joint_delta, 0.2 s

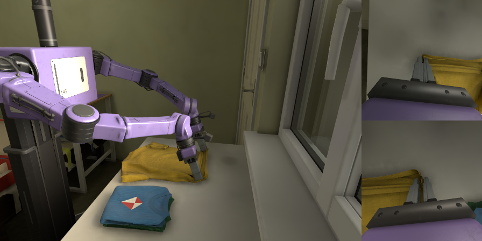R joints 65 9 98 58 -111 -85 -110, 649 -60 782, 38 -12 -92, 13 -98 18, 13. L joints 69 34 92 75 -99 -66 -116, 647 165 790, 38 -10 -92, -4 -99 9, 3. Torso joints 745. Base. Camera 723 -786 1258, -18 93 -33, 98 20 1

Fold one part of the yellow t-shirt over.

R498494503485488467551499 L501500500500501498500503 T498 B500500500
